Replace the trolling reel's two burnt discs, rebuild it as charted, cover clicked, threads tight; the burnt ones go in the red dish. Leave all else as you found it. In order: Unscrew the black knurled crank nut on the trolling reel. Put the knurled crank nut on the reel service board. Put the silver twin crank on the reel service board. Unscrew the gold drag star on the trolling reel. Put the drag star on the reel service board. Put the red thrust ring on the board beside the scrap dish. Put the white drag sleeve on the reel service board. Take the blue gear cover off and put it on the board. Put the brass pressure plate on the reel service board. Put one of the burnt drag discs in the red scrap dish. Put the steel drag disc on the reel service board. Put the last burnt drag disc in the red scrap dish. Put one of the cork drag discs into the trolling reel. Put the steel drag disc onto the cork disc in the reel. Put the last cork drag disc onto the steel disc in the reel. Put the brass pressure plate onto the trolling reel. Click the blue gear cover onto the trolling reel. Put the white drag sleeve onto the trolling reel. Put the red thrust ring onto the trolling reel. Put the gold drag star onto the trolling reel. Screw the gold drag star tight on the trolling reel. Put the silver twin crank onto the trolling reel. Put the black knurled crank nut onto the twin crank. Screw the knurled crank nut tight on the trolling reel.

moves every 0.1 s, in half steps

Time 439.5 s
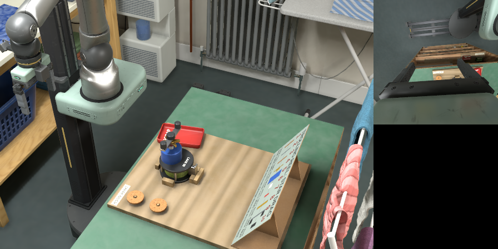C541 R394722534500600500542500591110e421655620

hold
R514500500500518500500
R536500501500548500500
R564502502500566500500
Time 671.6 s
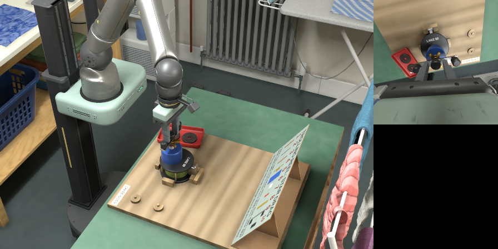C541 R487758535500600499445500416036e460666615

hold
hold
R500500500500492500500
R500500500500454500500
R500500500500412500500
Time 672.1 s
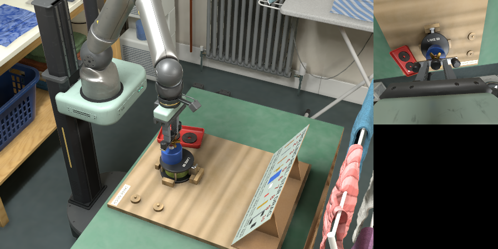C541 R487758535500600499459499409036e459666614

R500500500502394500500
R500500500500392500500
R500500500500392500500
R500500500500392500500
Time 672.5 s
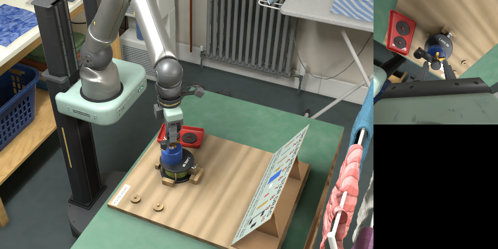C541 R487758535500600500539500408036e454664612

R500500498500392500500
R500500500500390500500
R500500500500390500500
R500500500500390500500
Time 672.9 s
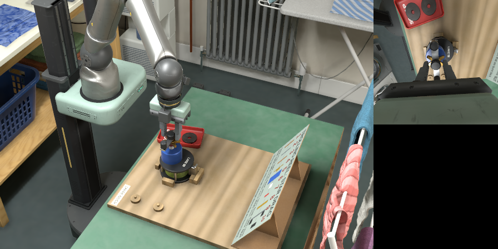C541 R487758535500600499595500467036e449663609

R500500500500392500500
R500500500500392500500
R500500500500390500500
R500500500500390500500
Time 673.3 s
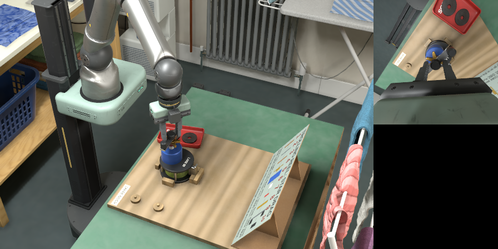C541 R487758535501600500588500548036e446663607

R500500500500392502500
R500500500500392502500
R500500500500390500500
R500500500500392500500
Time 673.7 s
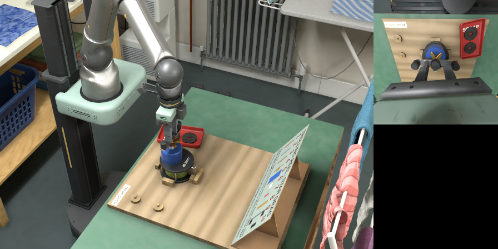C541 R487758535500600500523500597036e443663605

R500500500500392500500
R500500500500390500500
R500498500500390500500
R500500500500398500500
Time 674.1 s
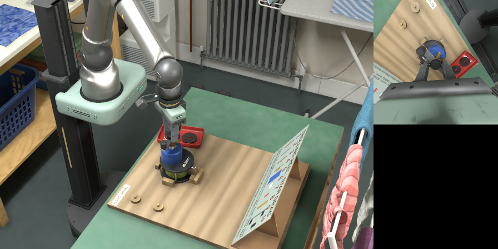C541 R487758535500600500443500582036e440663603

R500500500500438500500
R500500500500480500500
R500500500
R500500500500500500464
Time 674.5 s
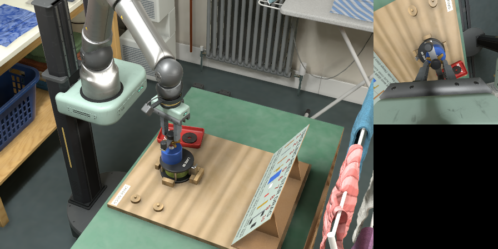C541 R487758535500600500422500563036e439663603

hold
hold
hold
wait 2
R500500500500546500500
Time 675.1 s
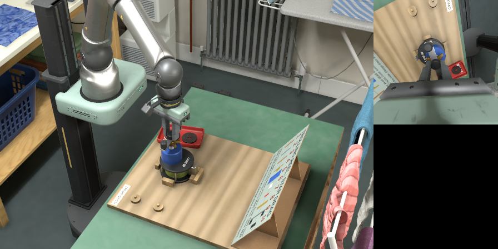C541 R487758535500600500422500563023e439663603

R500500500500594500500
R500500500500608500500
R500500500500608500500
R500500500500610500500
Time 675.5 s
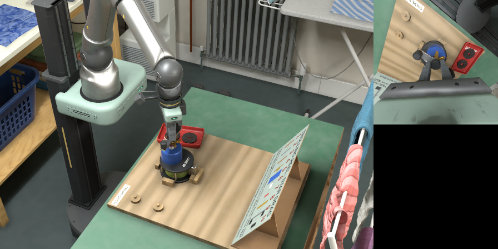C541 R487758535500600500488500599023e442663604

R500500500500610500500
R500500500500610500500
R500500500500608500500
R500500500500608500500
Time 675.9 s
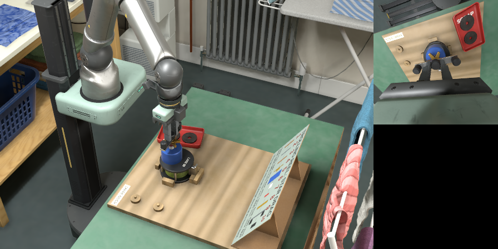C541 R487758535500600500566500576023e445663606

R500500500500610500500
R500500500500610500500
R500500500500608500500
R500500502500608500500
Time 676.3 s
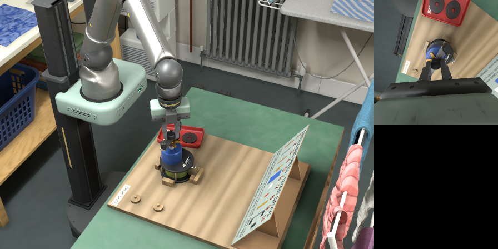C541 R487758534500600500600500502023e448663608

R500500502500610500500
R500500500500610500500
R500500500500610500500
R500500500500610500500
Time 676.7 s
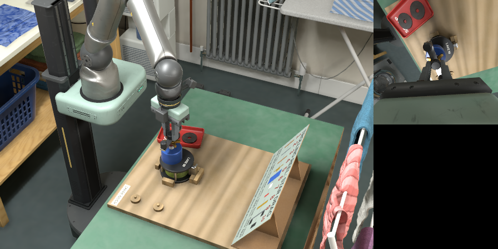C541 R487758535500600500568500427023e451664610

R502500500500610500500
R502500500500608500500
R502500500500608500500
R502500500500610500500
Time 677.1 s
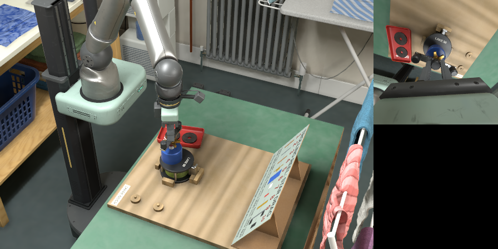C541 R486758535500600500491500400023e456665613

R502500500500602500500
R502500500500562500500
R500500500500522500500
hold
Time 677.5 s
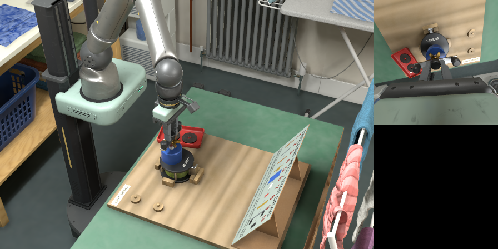C541 R486758535500600500445500417023e459666614

hold
R502500500500498500513
hold
hold
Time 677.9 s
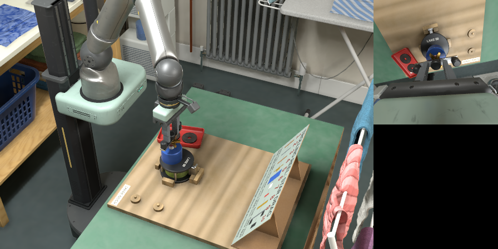C541 R487758535500600500445500416036e459666614

hold
R498500500500492500500
R498500500500454500500
R500500500500412500500
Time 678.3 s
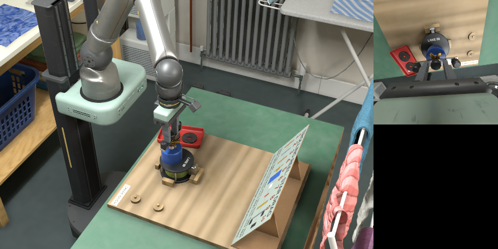C541 R487758535500600500459500409036e458666614

R500500500500394500500
R500500500500392500500
R500500500500392500500
R500500500500392500500
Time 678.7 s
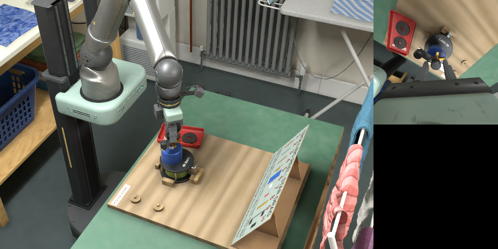C541 R487758535500600500538500408036e453664611

R500500500500390500500
R500500500500390500500
R500498500500390500500
R500500500500392500500
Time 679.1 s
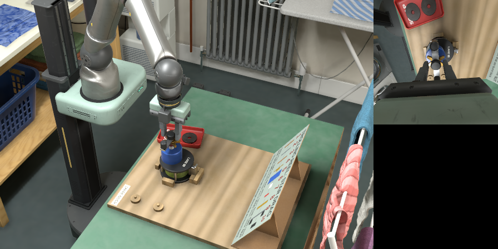C541 R487758535500600500595500467036e449663609

R500500500500392500500
R500500500500390500500
R500500500500390502500
R500500500500392502500
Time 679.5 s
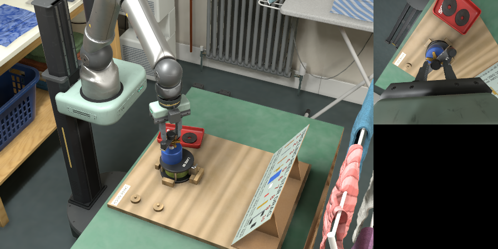C541 R486758535500600500588500548036e446663607

R502500500500392500500
R500500500500390500500
R500500500500390500500
R500500500500392500500
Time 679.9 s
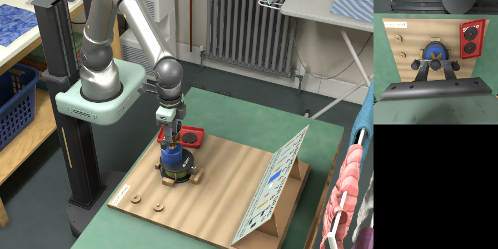C541 R487758535500600500523500597036e443663605

R500500500500392500500
R500500500500390500500
R500500498500390500500
R500500500500400500500
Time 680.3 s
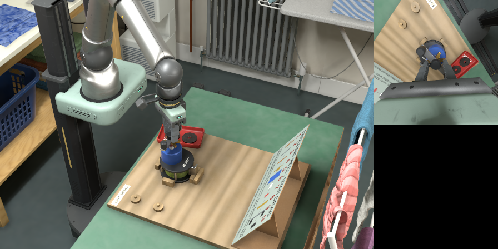C541 R487758535500600500443500582036e440663603

R500500500500438500500
R500500500500478500500
hold
R500500500500500500463
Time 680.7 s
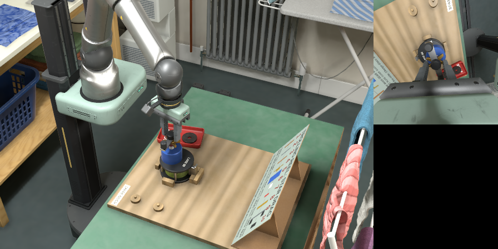C541 R487758535500600500422500563036e439663602

hold
hold
hold
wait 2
R500500500500548500500
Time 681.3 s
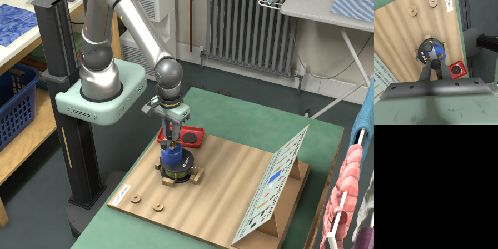C541 R487758535500600500425500567023e439663602

R500500500500594500500
R500500500500608500500
R500500500500608500500
R500500500500610500500
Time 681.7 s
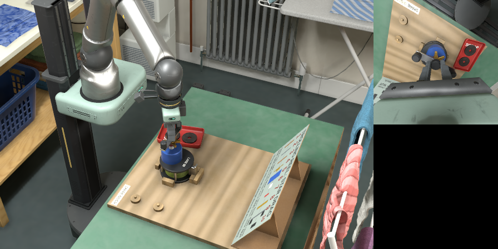C541 R487758535500600500498500600023e442663604

R500500500500610500500
R500500500500610500500
R500500500500608500500
R500498500500608500500
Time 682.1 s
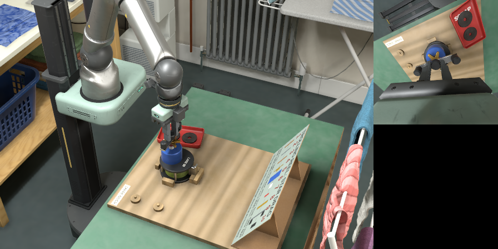C541 R487758535500600500573500568023e444663606

R500498500500610500500
R500498500500610500500
R500498500500610500500
R500498500500608500500
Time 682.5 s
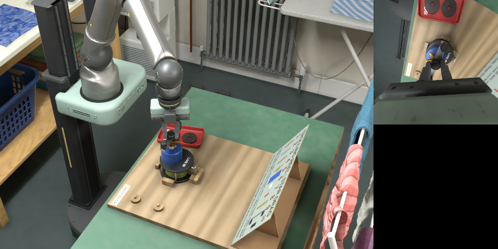C541 R487758535500600500600500492023e448663608

R500500500500500500500
hold
hold
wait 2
R500500500500502500500
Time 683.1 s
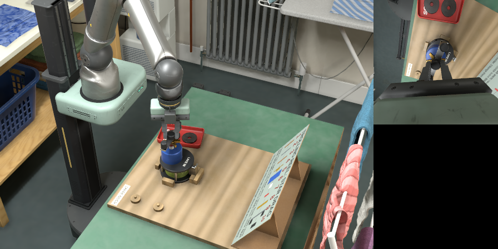C541 R487758534500600500600500501023e448663608

R500500500500520500500
R500500500500536500500
R500500500500528500500
hold
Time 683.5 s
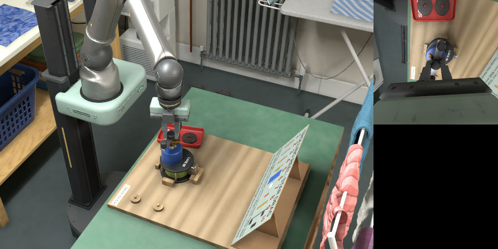C541 R487758535500600500599500485023e448663608

hold
R500500500500504500513
hold
hold
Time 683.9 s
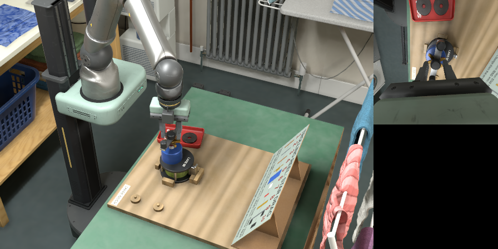C541 R487758535500600500599500483036e448663608

hold
hold
hold
R500480500
R500456500500502500540
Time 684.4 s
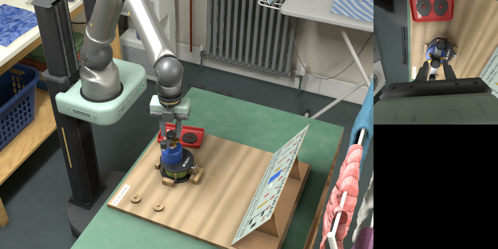C541 R487755535500600500598500483036e448663609

R498436500500502500540
R500430500500500500540
R500440500500500500540
R500456500500500500534
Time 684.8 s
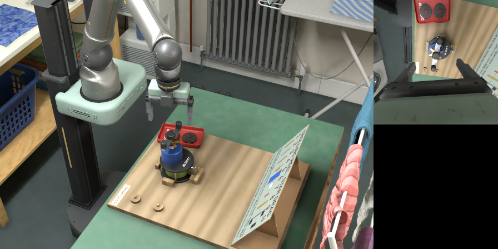C541 R486741534500600500598500482110e445661612

R502476500
hold
hold
hold
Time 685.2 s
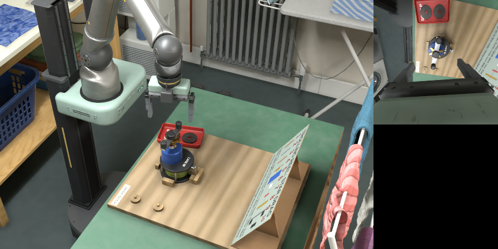C541 R487739535500600500598500482110e444661612

hold
hold
hold
hold
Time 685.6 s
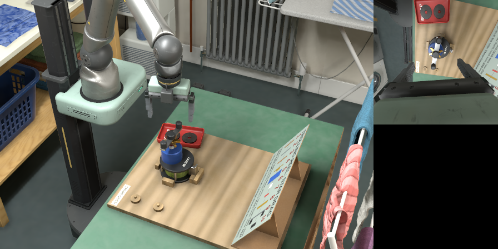C541 R487739535500600500598500482110e444661612

hold
hold
hold
hold
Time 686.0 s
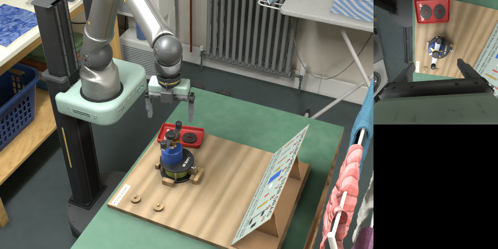C541 R487739535500600500598500482110e444661612

done
